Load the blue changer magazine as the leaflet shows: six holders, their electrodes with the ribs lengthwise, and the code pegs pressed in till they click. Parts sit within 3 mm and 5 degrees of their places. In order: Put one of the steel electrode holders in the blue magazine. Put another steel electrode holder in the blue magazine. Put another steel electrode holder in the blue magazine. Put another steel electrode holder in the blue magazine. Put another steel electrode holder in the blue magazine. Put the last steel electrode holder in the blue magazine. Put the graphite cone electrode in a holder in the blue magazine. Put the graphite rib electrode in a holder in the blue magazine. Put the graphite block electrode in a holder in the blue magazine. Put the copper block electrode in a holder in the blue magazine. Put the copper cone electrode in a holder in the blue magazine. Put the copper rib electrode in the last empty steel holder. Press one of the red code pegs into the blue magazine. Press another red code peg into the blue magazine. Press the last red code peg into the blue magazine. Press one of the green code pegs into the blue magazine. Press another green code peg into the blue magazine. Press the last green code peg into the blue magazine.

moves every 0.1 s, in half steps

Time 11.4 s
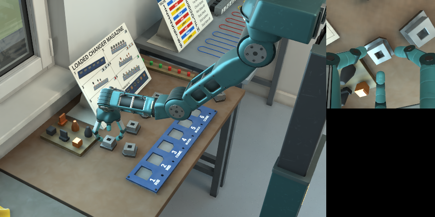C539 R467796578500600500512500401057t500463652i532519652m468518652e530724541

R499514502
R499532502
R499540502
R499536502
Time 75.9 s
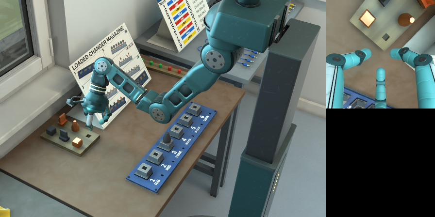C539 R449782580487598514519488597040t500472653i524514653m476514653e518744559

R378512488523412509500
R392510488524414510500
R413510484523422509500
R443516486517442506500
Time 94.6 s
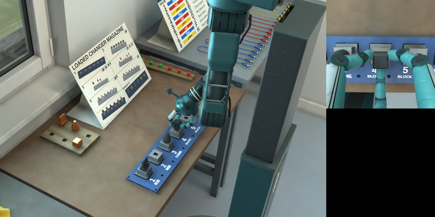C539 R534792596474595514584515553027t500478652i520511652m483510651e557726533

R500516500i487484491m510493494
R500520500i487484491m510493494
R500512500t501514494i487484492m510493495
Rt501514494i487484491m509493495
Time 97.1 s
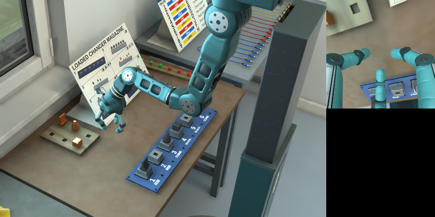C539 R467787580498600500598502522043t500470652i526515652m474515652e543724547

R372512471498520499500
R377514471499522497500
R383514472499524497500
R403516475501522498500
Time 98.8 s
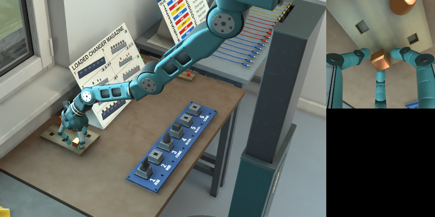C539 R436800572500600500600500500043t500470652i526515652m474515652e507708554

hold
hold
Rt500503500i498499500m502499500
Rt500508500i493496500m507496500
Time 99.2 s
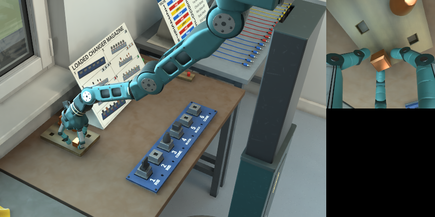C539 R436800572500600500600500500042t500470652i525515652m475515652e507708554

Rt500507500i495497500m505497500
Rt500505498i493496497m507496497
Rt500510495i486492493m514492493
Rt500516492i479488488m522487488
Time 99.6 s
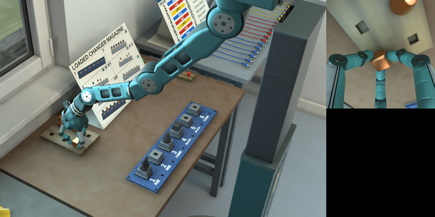C539 R436800572500600500600500500028t500477651i518510651m480512651e507708554

Rt500514494i484491492m518489491
R500496500t500510495i491494495m514492493
R500492500t500510496
R500474500
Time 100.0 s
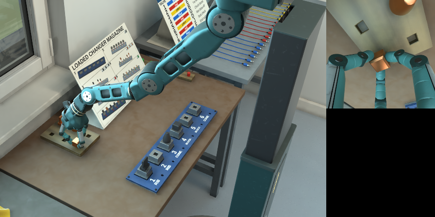C539 R436800572500600500600500500026t500477651i516509650m480511651e508709554

R500456500
R507452504
R518460509
R543470522498500499500t500511495i490494495m514490493
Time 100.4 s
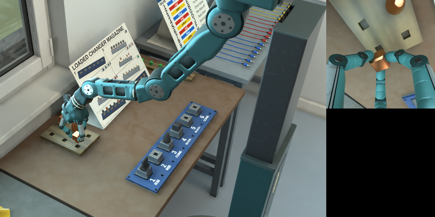C539 R437791573499600500600501500026t500477651i516509650m480511651e515714552

R570480536496498500500t500513494i488492493m516489491
R595488544496498500500t500515493i486491492m519487489
R609490548497498498500t500516493i485490491m520487489
R615492550496498495500m519487488
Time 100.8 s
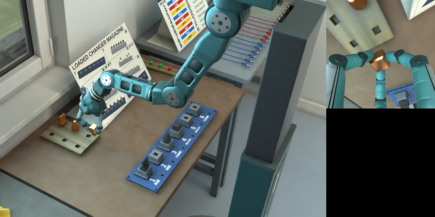C539 R455788581500600497600500501025t500477651i516509650m481511651e530721551

R614490552496498495500m519487488
R612490550i485491491m519486488
R614492552498500496500i485491491m519486488
R615492550499500497500i485491491m519486488
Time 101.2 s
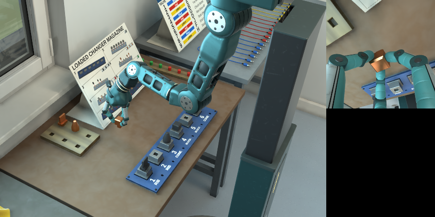C539 R476786590501600496600499502025t500478651i516509650m481511651e544724549

R616492548i485490491m519486488
R617492546i485490491m519486488
R618494545503500499500i485490491m519486488
R617494542i486490491m519485488
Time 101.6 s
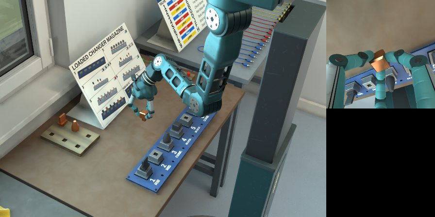C539 R503785601501600496600499502025t500477651i516509650m481511651e552726546

R619496540i486490491m518485488
R617496542503502499500i486490491m518485488
R619498540i486490491m518485488
R613504537504502500500i486490491m518485488
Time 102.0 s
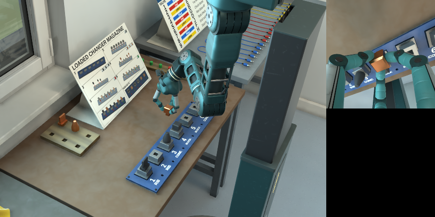C539 R528784609500600497600500501025t500478651i516509650m481511651e556726546

R600512531i486490491m518485488
R572522521503500499500i486490492m518485489
R541526514i486490492m518484489
R516520505i486490491m518484488
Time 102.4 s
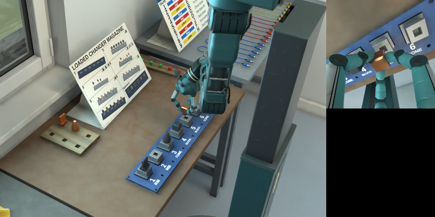C539 R543788614499600499600501501025t500478651i516509650m481511651e558725549

Ri486490491m518484488
Ri486490491m518484488
R500498500i486490492m518484488
R502500501t499516492i486490492m518484488
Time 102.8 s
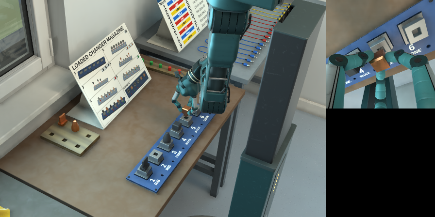C539 R544789614500600500600500501025t500478651i516509650m481511651e558725549

R503506502499500502500i486490492m518484488
R504512505499498502500i487490492m518484488
R502516504499498502500i487490492m518483488
R502516501i487490492m518483488
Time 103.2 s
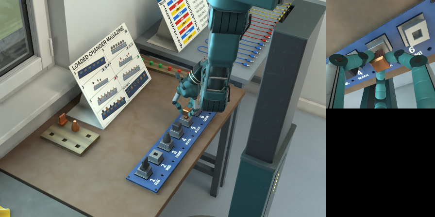C539 R544792615499600499600501502025t500478651i516509650m481511651e558725551

R500510500i487490492m518483488
Ri487490492m518483488
R500502500i487490492m518483488
Ri487490492m518483488
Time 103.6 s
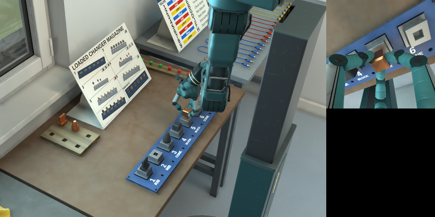C539 R544793615499600499600501502025t500478651i516509650m481511651e558725551

R500504500i487490492m518483488
R500510500t499516492i487490492m518483487
R500518500i487491492m518483487
R500514500i488491493m518483488
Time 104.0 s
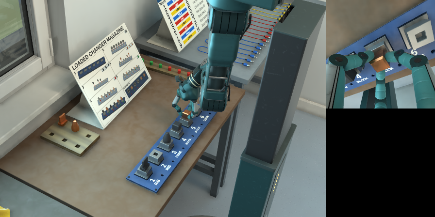C539 R544796615499600499600501502025t500478651i516509650m481511651e558725551

Rt499517492i488491493m518483488
R500500500t499517492i488491493m518482488
Rt499517492i488491493m518482488
Rt500513495i491493495m515488492
R500502500t500504499i497498499m505495498
Rt500499500i501500500m499500500
Ri501501500
R500498500t500499500i502501500m499501500
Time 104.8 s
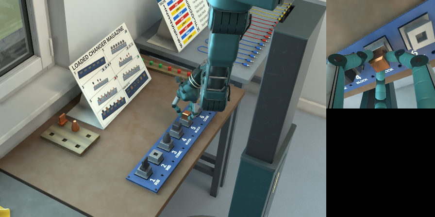C539 R544796615499600499600501502029t500476651i517510650m479512651e558725552

R500482500t500498500i502501500m499501500
R498464499i502501500m498501500
R480454497500494500500t500498499
R459452494497490501500t500500499i502501501
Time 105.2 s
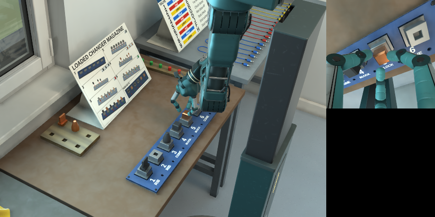C539 R542789615499600499600501505033t500473651i519511650m477513652e558725550

R428454491497482501500t500498500i504503501m498501500
R404458488498476499500t500498502i505503502m498501501
R388460483498474499500t500497502i505503502
R385460481499474502500
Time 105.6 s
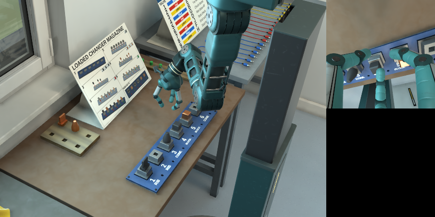C539 R522780612500600498598500521040t500471653i524514652m475514652e554725552

R387460482499476502500m499500500
R386458483499478502500
R385456485499478502500
R386458486499480502500
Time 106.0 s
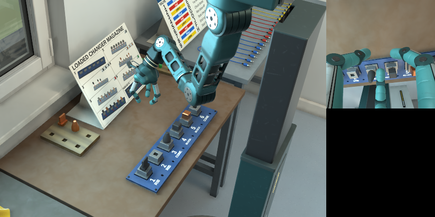C539 R498771608501600497593500537042t500471653i525514653m475515652e547723557

R386458483500480500500
R387458482502480501500
R387458482501478503500
R388458480499478502500
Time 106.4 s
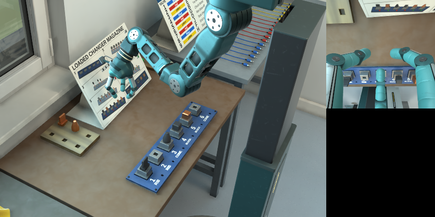C539 R475763604501600498587500550042t500471653i525514653m475515652e534718564

R388456480499480502500
R386456479501480503500
R386456479502480501500
R387456477502480501500
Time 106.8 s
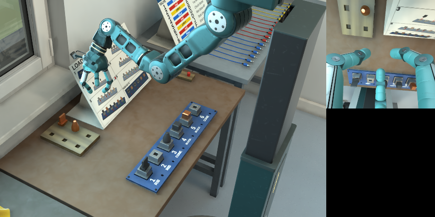C539 R451754600502600499578500562042t500471653i525514653m475515652e517709570

R393456479502482501500
R402458480501484503500
R423466483502488504500
R448476489502492504500
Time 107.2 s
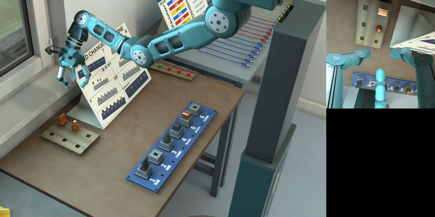C539 R433746596501600500572499570042t500471653i525514653m475515652e502695573

R474488496
hold
R500500500500498500500
hold
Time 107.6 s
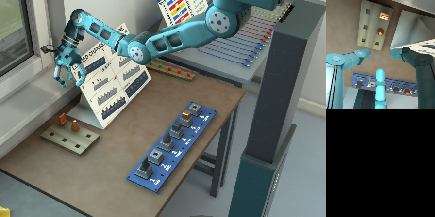C539 R431745595500600500570500571042t500471653i525514653m475515652e499692573

R500500500500500500500
R502502501
R502508501
R502516501e500518500
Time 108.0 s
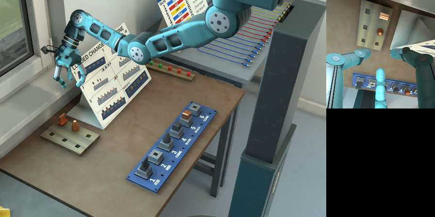C539 R431746595500600500571500571042t500471653i525514653m475515652e499692573

R501528498e500532500
R500540500e500542500
R498550499e500542500
R500554500e500544500
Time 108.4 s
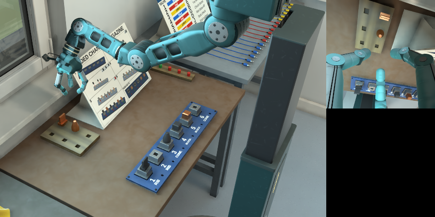C539 R431755595500600500571500571042t500471653i525514653m475515652e499700573

R500548500e500544500
R500546500e500544500
R500540500e500544500
R500542500e500544500
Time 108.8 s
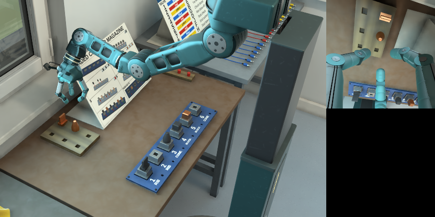C539 R431764595500600500571500571042t500471653i525514653m475515652e499709573

R500542500e500544500
R500544500e500544500
R500544500e500544500
R500544500e500544500
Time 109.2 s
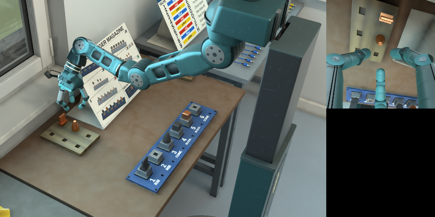C539 R431774595500600500571500571042t500471653i525514653m475515652e499718573

R500542500e500544500
R500542500e500544500
R500542500e500544500
R500542500e500544500
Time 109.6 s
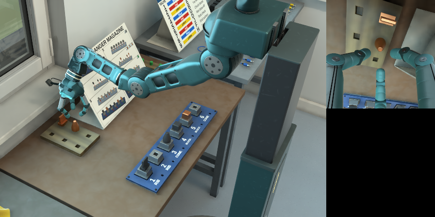C539 R431783595500600500571500571042t500471653i525514653m475515652e499727573

R500542500e500544500
R500538500e500544500
R500530500e500540500
R500516500e500526500
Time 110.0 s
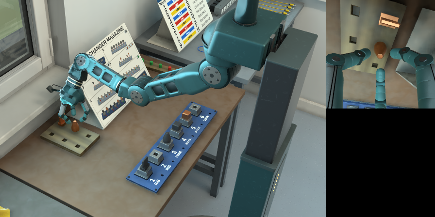C539 R431790595500600500571500571042t500471653i525514653m475515652e499736573

R500506500
hold
hold
hold
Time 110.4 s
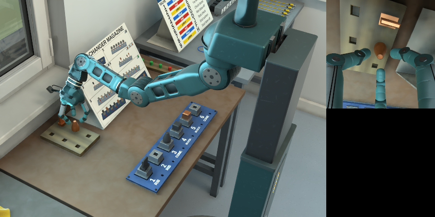C539 R431790595500600500571500571042t500471653i525514653m475515652e499737573

R500516500
R501530498
R501540498
R500542500
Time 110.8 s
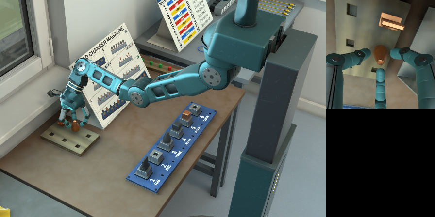C539 R431796595500600500571500571042t500471653i525514653m475515652e499738573

R500540500
R500532500
R500520500
hold
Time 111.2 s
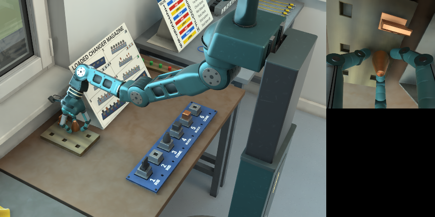C539 R431802595500600500571500571042t500471653i525514653m475515652e499737573

hold
hold
Rt500506500i495497500m504497500
Rt500512500i490494500m509495500
Rt500503499i496498499m504498499
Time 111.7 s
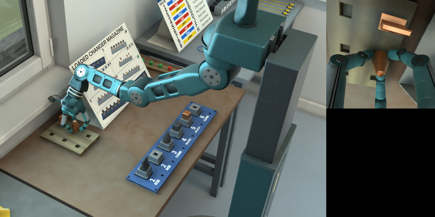C539 R431802595500600500571500571029t500478653i520512653m480512652e499737573

Rt500508496i489493494m511494495
Rt500514492i481489488m518490490
Rt500516493i480488489m518489490
Rt500512495i485491492m514492493
R500494500
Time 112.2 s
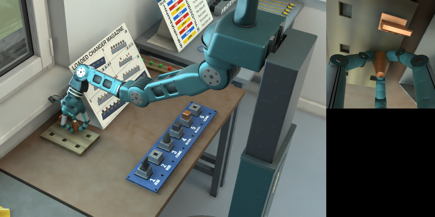C539 R431802595500600500571500571026t500479651i519511651m481511651e499737573

R500482500
R500462500
R503452495501500498500
R509450489505502496500t500512495i484490492m515491493
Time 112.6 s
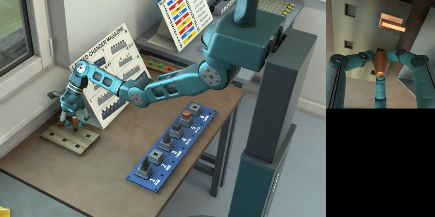C539 R431796595500600501571499571026t500478651i519511651m481511651e499738572

R524458480512508491500t500514494i482489490m517490491
R547464470522520488500t500516492i480487488m519489489
R570468463525530487500t500517492i478487487m520488488
R594470473519540493500i479487487
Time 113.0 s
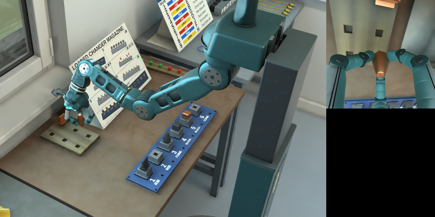C539 R440788590508599513578486561026t500479651i518511651m482511651e505748564

R615474493512546500500i479487487
R624484520500544507500
R624492543491540511500i479486487
R619496559485536512500i479486487
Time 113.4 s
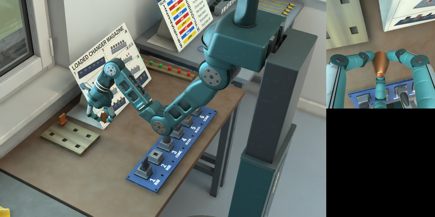C539 R464784593508599512593489534026t500479651i518511651m482511651e522760560

R617496565485534512500i479486487
R617496563490538508500i479486487
R619496559495542504500i479486487
R618496556498544499500i479486487
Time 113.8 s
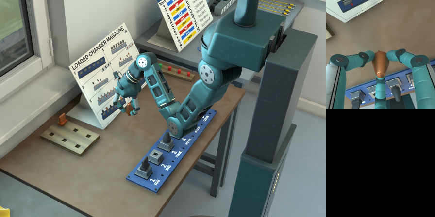C539 R488783605502600503600497508026t500479651i518511651m482511651e537765563

R619496555498544496500i479486487
R617496554498542496500i479486487
R619494555498540499500i479486487
R620496553497540501500i479486487m520488488
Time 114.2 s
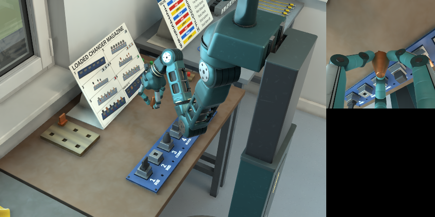C539 R512783616503600500597497478026t500479651i518511651m482511651e546766564

R620498553498540503500i479486487
R621502551500542504500i479486487m520488488
R619506550501542503500i479486487m520488488
R616516544502544501500i479486487m520488488
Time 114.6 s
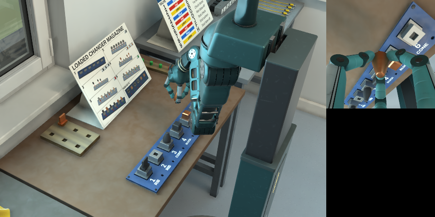C539 R537783627500600498587500450026t500479651i518511651m482511651e555766567

R605524539503544499500i479486487m520488488
R576534526501534498500i479485487m520488488
R545534514502520497500i480485487m520488488
R518522504502508497500i480485487m520488488
